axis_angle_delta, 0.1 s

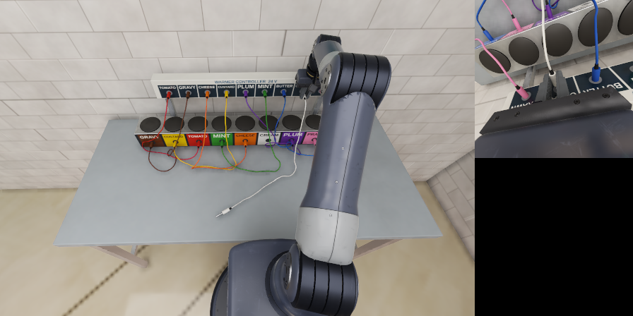R 714 -117 1013, 23 0 -97, -2 100 0, 12. Base. Head 0 55. Camera 14 153 1571, 57 0 -82, 0 -100 0

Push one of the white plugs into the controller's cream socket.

position: 1.5 0.0 0.0; rotation: -0.01 -1.00 0.00 1.0; gripper: 0.0
base: 0.0 0.0 0.0
